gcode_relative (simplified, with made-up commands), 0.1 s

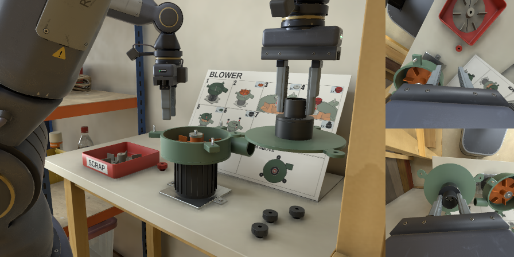R 469 -339 227, 0 0 -100, -20 98 0, 35. L 501 8 167, 0 0 -100, 82 57 0, 41. Base. Camera -8 -564 304, 70 68 -23, 69 -72 0

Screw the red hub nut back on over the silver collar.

T1 G91 G1 X0.0 Y0.0 Z0.0 A0.0 B0.0 C0.0 S24.8
T2 G91 G1 X3.2 Y11.5 Z-19.1 A0.1 B-0.1 C-4.3 S41.3
